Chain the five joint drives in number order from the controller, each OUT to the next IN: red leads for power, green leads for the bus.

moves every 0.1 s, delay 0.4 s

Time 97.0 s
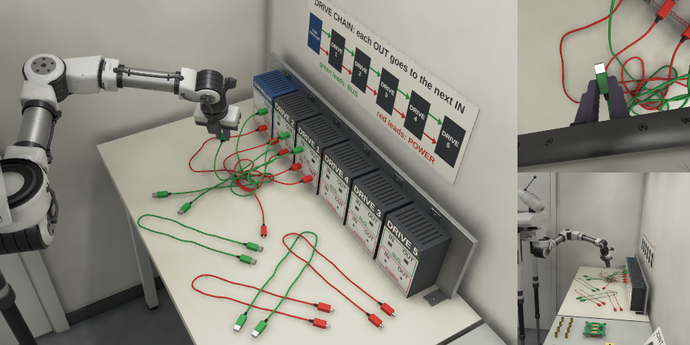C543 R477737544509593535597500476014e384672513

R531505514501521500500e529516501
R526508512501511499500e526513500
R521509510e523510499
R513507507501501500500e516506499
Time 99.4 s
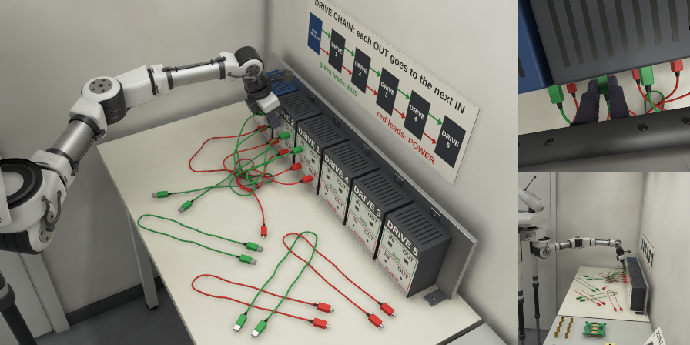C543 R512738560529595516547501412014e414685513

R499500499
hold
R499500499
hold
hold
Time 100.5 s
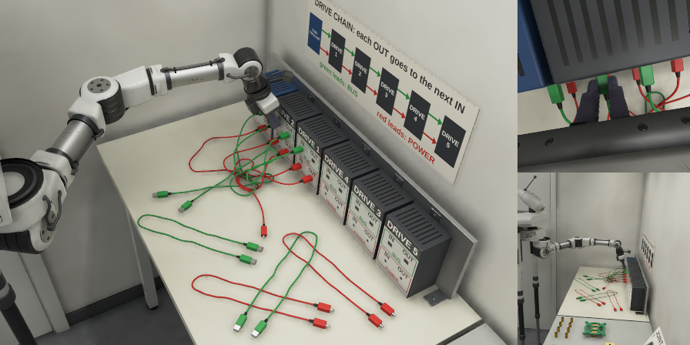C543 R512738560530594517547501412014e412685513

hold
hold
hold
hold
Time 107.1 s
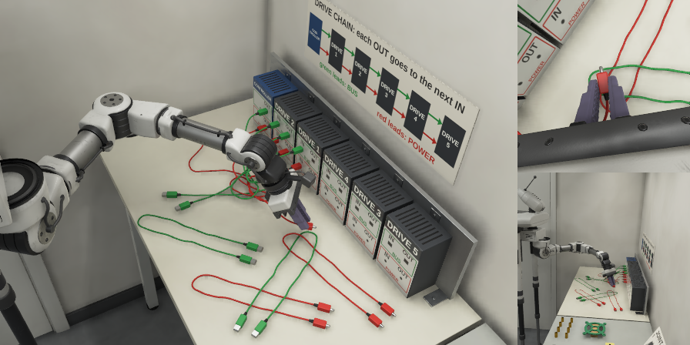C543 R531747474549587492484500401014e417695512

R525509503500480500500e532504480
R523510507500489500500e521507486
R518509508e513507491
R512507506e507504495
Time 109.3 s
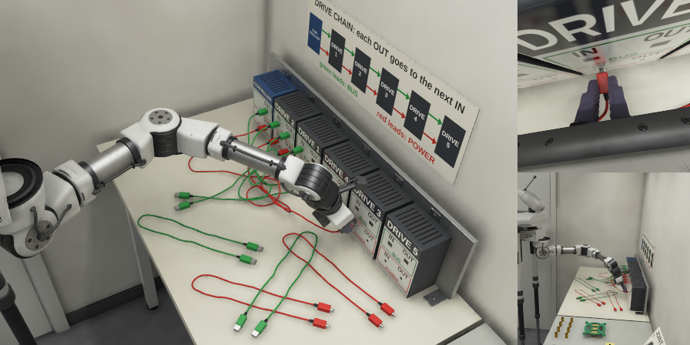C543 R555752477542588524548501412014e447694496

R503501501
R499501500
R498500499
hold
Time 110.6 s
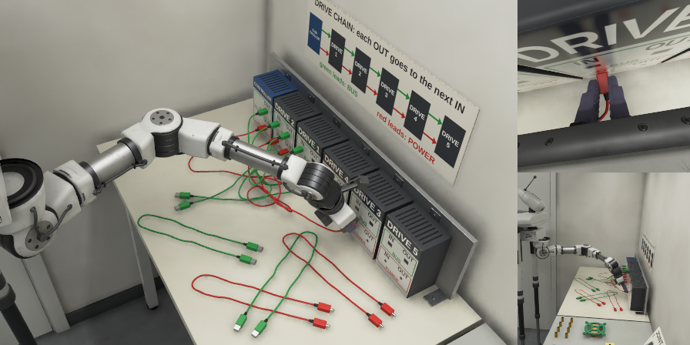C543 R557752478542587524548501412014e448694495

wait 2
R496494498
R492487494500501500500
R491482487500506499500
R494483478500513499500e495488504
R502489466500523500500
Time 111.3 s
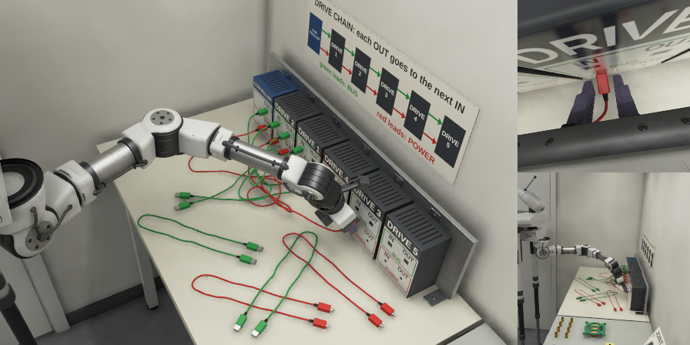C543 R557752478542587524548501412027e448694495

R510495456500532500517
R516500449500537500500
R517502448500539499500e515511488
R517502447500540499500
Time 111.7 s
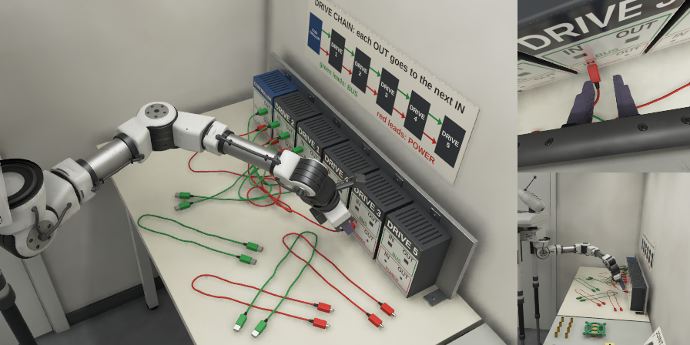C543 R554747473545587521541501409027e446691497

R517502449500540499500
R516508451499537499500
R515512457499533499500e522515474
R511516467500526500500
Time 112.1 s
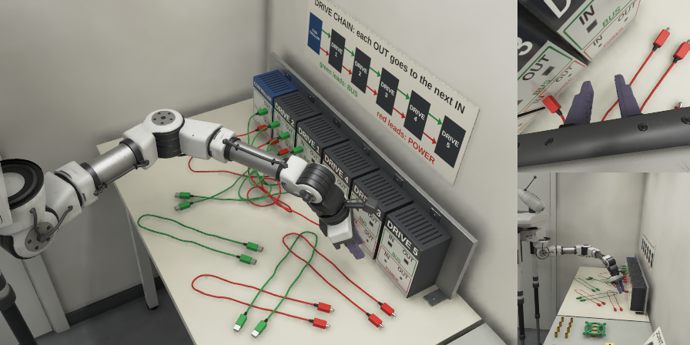C543 R560746452549587494487501401038e450694494

R508515478500518500500
R503510488500509500500
R501504496500503499500
hold
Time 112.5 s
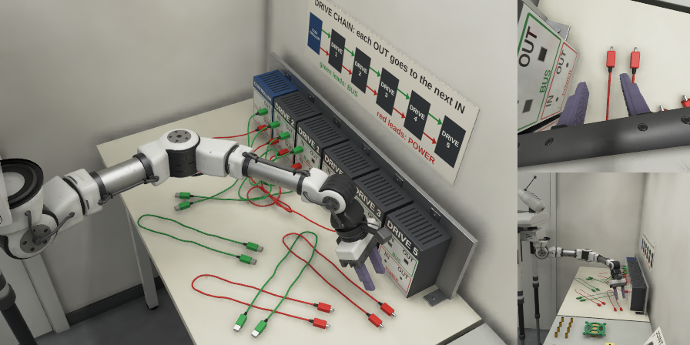C543 R566749435542587472445500416044e458700485

hold
hold
R503504499500502500483
R506508497500504500500
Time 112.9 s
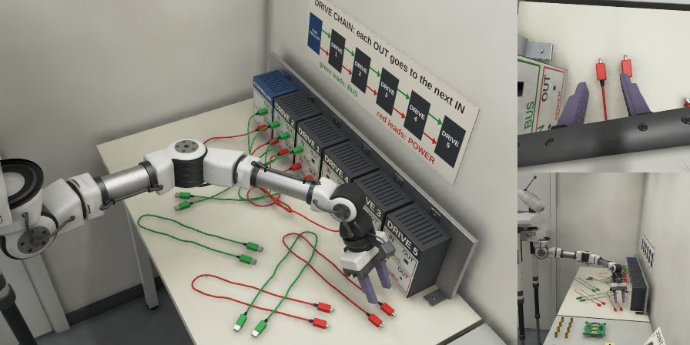C543 R568753428536587466432500427044e462703479

R508513495500506500500
R509514495500506500500
R507514495500504500500
R506512496501502500500
R503510498
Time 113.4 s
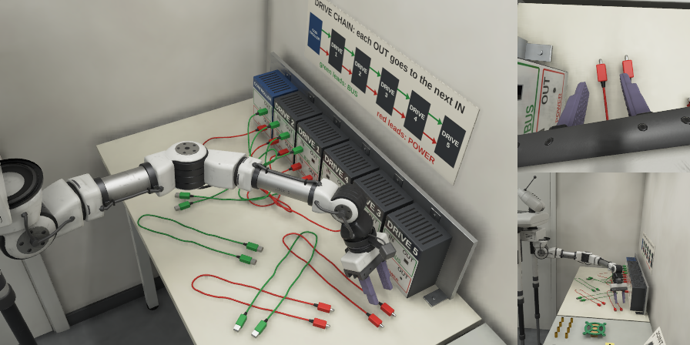C543 R569754428536586465430500428044e463704478

R502507499500501500500
R501504500
hold
hold
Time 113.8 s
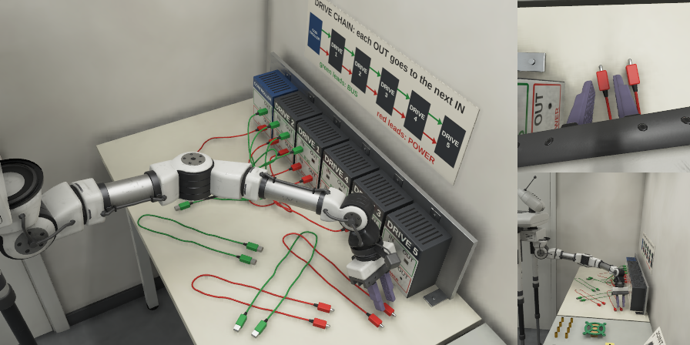C543 R572760426533587463426500433027e466707473

hold
R500500500500500500473
hold
hold
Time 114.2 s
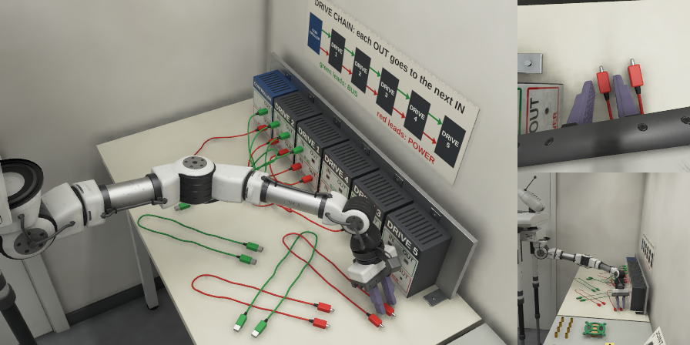C543 R573761426533587463425500434027e467708472

hold
hold
hold
R500495500500499500500
R499487501
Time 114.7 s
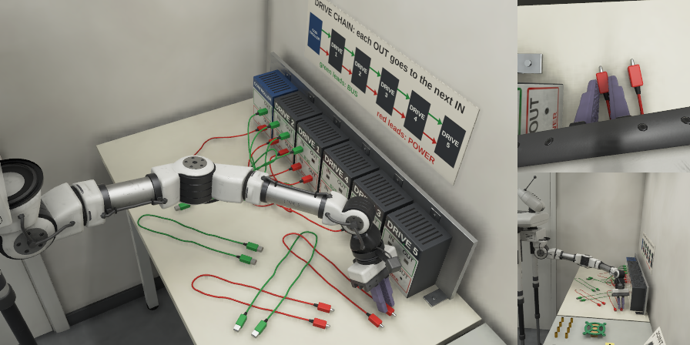C543 R573761426533587463425500434014e467708472

R497476504500495500500e496486510
R493467510500488500500e490478520
R488467518500479500500
R483475527500470500500
R479487532499464501500
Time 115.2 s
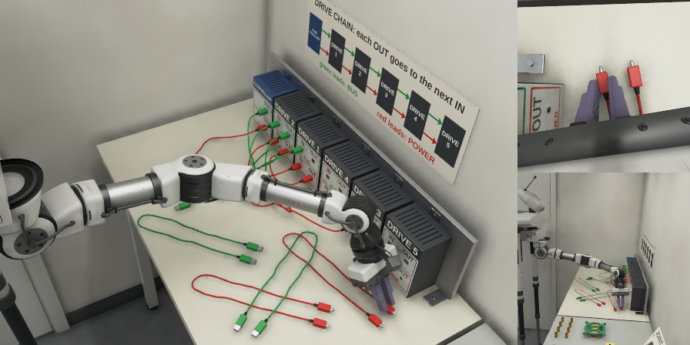C543 R573759426533587463426500433014e467707472

R478496535499460501500e476481528
R477502536499458501500e481482521
R476504537500458501500e485483515
R478504536500459501500e489488510
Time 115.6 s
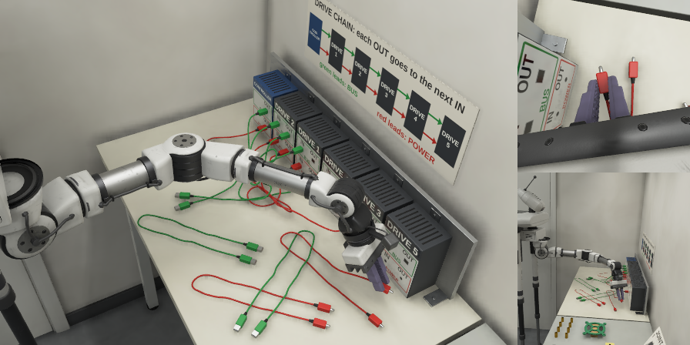C543 R568748433542587474446501416014e460699483

R481505535500461501500e494492505
R490506530499467500500e500497500
R500510526500477500500
R510511519500488500500
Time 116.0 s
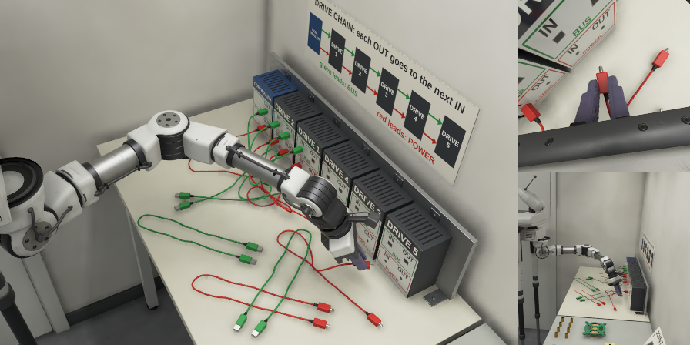C543 R559747447550587500500500400014e452692492

R515511513500495500500
R512508507
R506504503
hold
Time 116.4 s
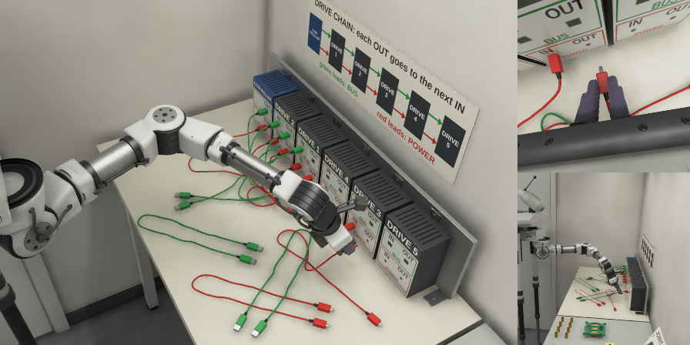C543 R554750459545587522544500410014e451690493

hold
hold
hold
hold
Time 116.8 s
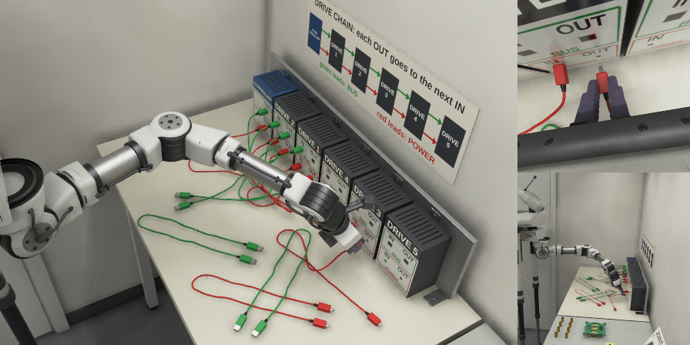C543 R558753463544587524548500412014e453693491

R503499502501500501500
R506499504
R508499504501500501500
R507500504
R506500504
R506500503
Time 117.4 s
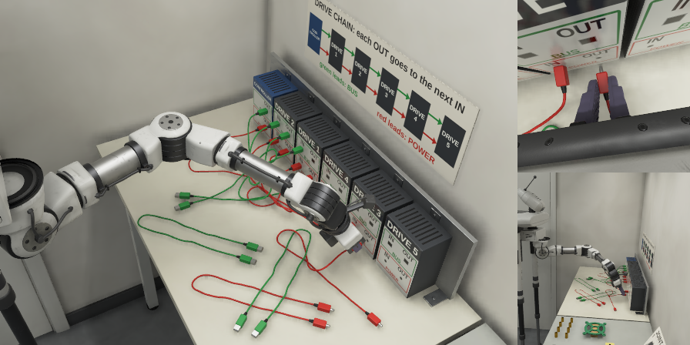C543 R559753464543587524548501412014e454693490

R507500504
R508501505
R510501505
R511501506e504498496
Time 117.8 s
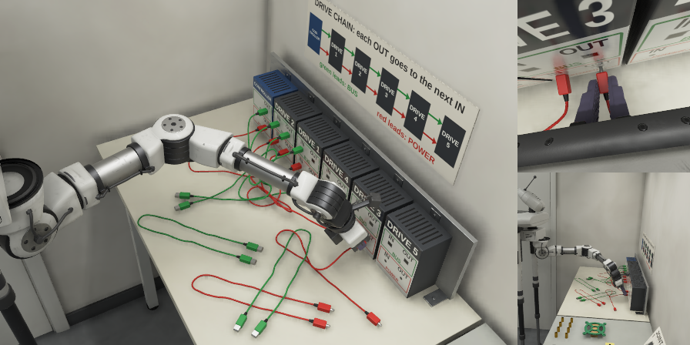C543 R561752465543587525548501412014e455693489

hold
hold
hold
hold
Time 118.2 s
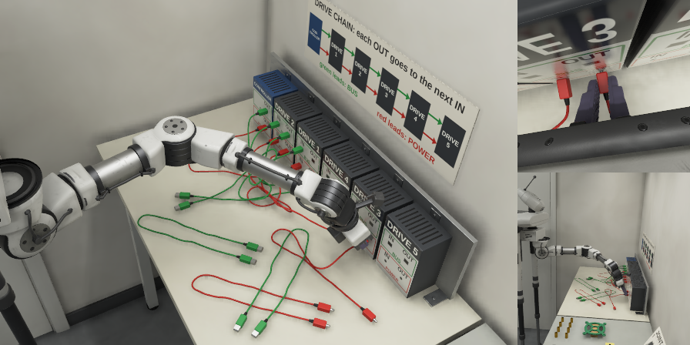C543 R563752466542588524548502412014e456694487

hold
hold
R503500502
R499500500
R498500499
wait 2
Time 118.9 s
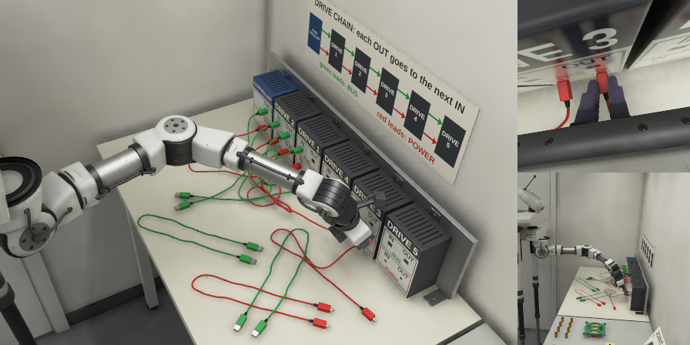C543 R563752466541588524548502412014e457693487

R500500500
R500500500500500501513
hold
R500500500
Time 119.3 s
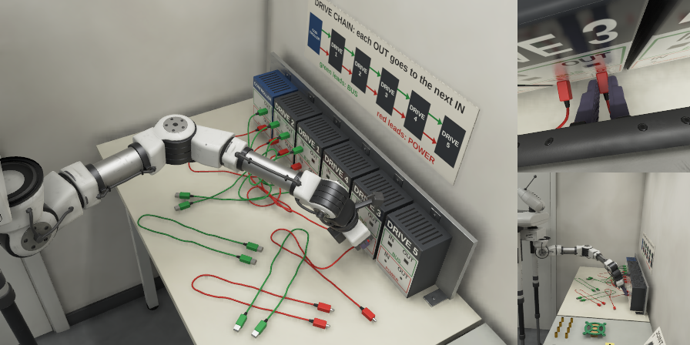C543 R563753466543587525548501412014e456693488

hold
hold
hold
hold
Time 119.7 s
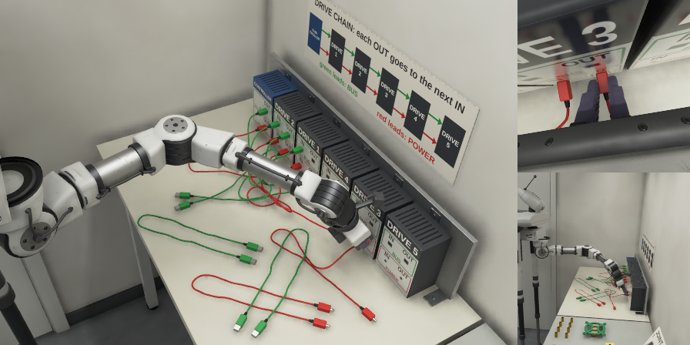C543 R563753466543587525548502412014e456693487

hold
R496493498
R492487495500501500500
R489482488500506500500
R488483481500513500500e489489510
R491489472500524500500e488494511
R495496466500533499517e491502509
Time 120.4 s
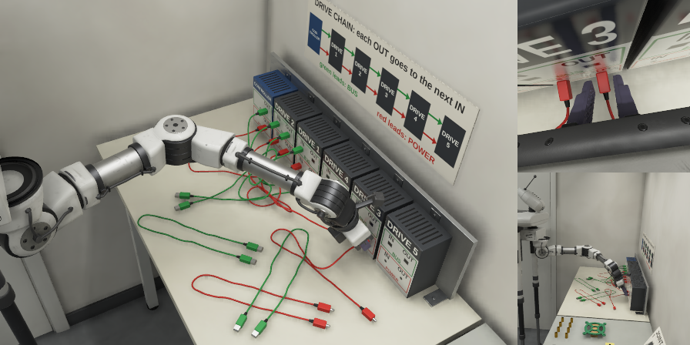C543 R563752465543587525547502412027e456693488

R498500461499538500500e494507506
R498502460499540500500e497510503
R499501460500541499500
R498503460500541499500
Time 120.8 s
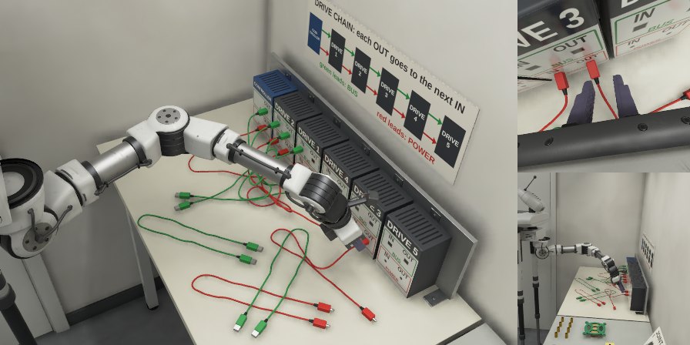C543 R559746458547587517531502405027e452689491

R499506461500539500500
R499511465500536500500e512518487
R499516473500528500500e511517487
R499516481499520500500e509514489
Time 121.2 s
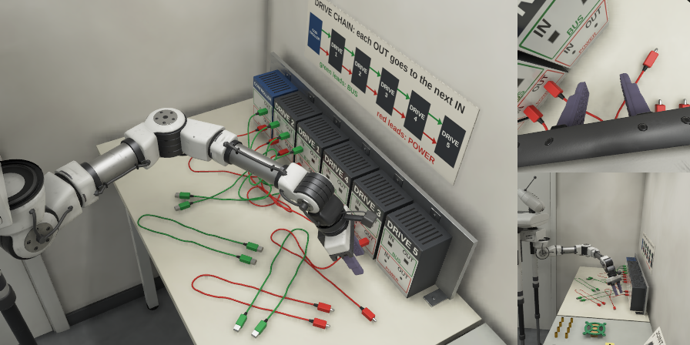C543 R558746443548587490478501403044e451693493

R500512489499511500500
hold
hold
hold
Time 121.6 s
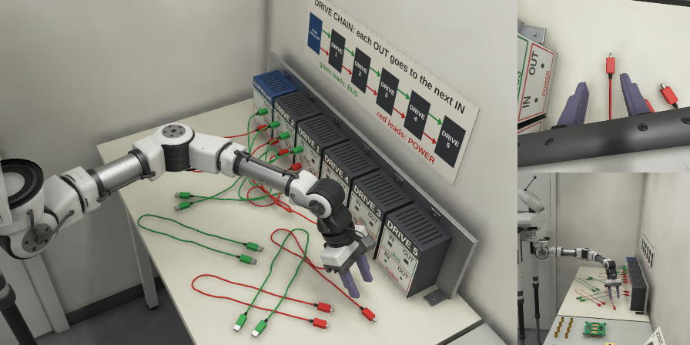C543 R558750429537587468434500425044e455700488

hold
R502504498501502500483
R505508496501503500500
R507512494500504500500
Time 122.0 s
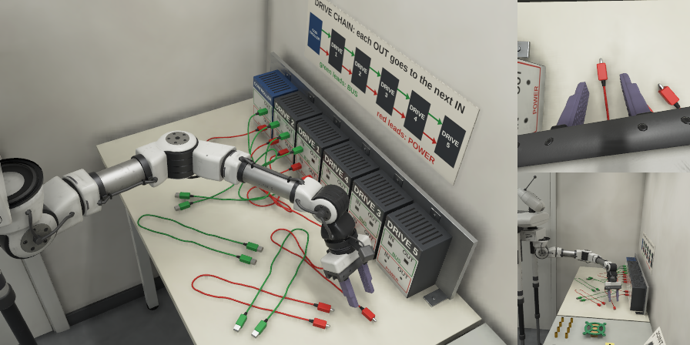C543 R558753426534587463427500431044e457703486

R508514495500504500500
R507514495500504500500
R505513496
R503510497
R501507499
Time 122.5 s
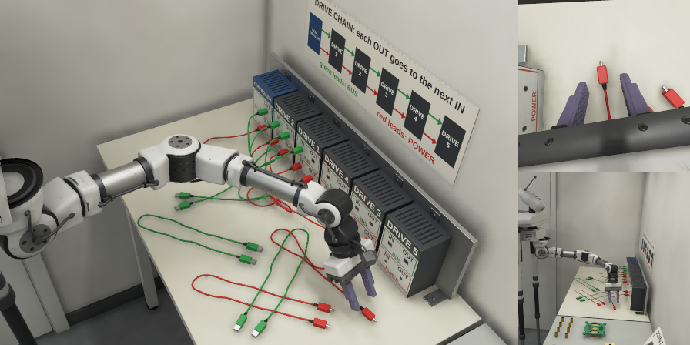C543 R559755425533587463425500434044e459704484

R500504499
hold
hold
hold
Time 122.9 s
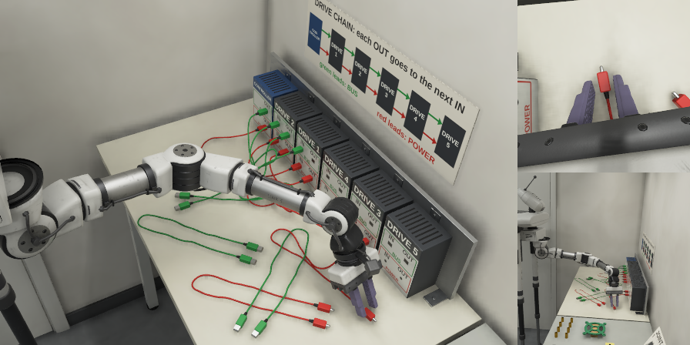C543 R562760423531587461422500437027e461707481

R500500500500500500473
hold
hold
hold
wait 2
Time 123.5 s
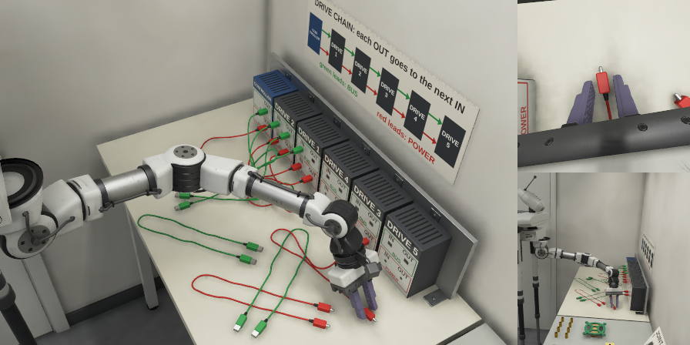C543 R562761423531587461422500437027e461708481

R500496501
R500488501
R498478505500498500500e498486506
R495471513500494500500e493481513
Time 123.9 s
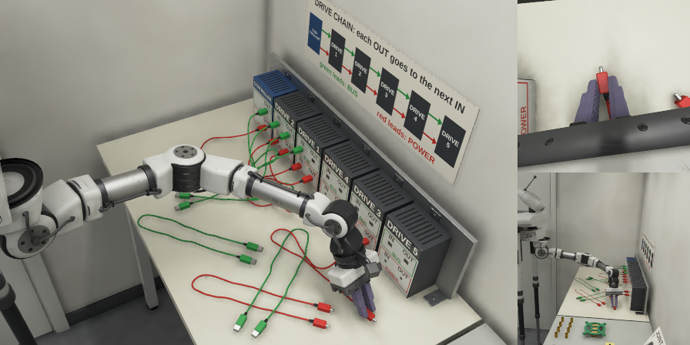C543 R562761423531587461422500437014e461708481

R490470525500488500500e483481523
R486474535500482500500e476481529
R482482543500478500500
R480490548499475500500
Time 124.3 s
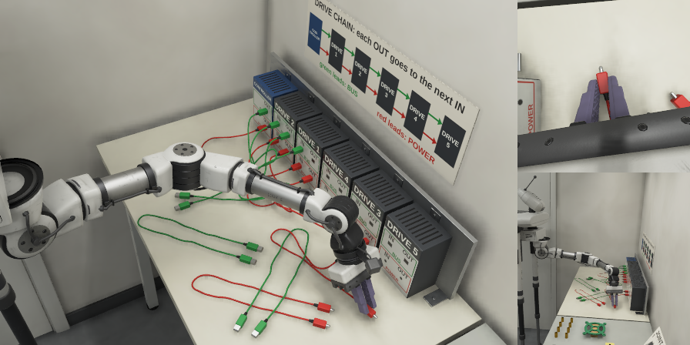C543 R561757423532587462423500436014e460705482

R479497551499474500500e466491529
R479501553500473501500e466488526
R479502553500473501500e469489522
R478503553500472501500e470492519
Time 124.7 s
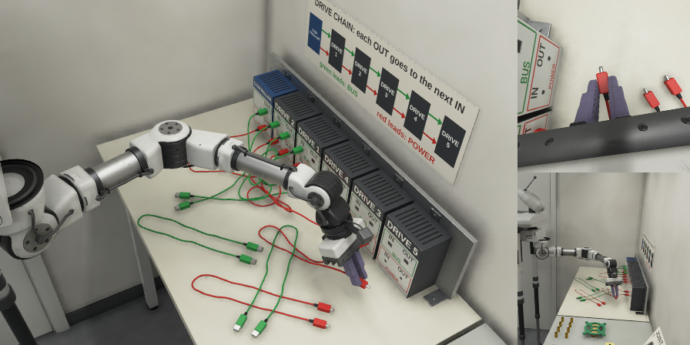C543 R556747436540587470439501420014e452698492

R479502553500472500500e470492517
R478502553500473500500e471494515
R479502553500473500500e475494512
R479502553500473501500e477494510
